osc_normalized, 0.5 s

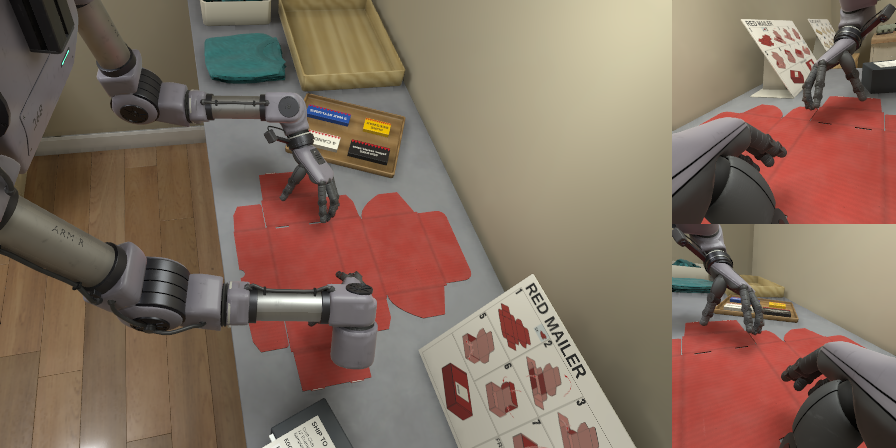R 504 -74 61, -34 34 -88, 55 83 10, 96, tips 15 -12 123, 26 105 124, 5 106 125, -16 106 122, -40 102 103. L 453 165 60, -18 -44 -88, -83 55 -11, 96, tips 15 12 123, 26 -105 124, 5 -106 125, -16 -106 122, -40 -102 103. Base. Camera 386 -558 986, 12 59 -80, 99 -3 12

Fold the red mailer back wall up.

[-0.014, -0.012, -0.247, 0.000, -0.001, 0.014, -1.00, 0.000, 0.000, 0.000, 0.000, 0.000, 0.000, 0.000, 0.000, 0.000, 0.000, 0.000, 0.000, 0.000, 0.000, 0.000, -0.009, -0.014, -0.247, 0.000, 0.000, 0.000, -1.00, 0.000, 0.000, 0.000, 0.000, 0.000, 0.000, 0.000, 0.000, 0.000, 0.000, 0.000, 0.000, 0.000, 0.000, 0.000, 0.000, 0.000, 0.000]
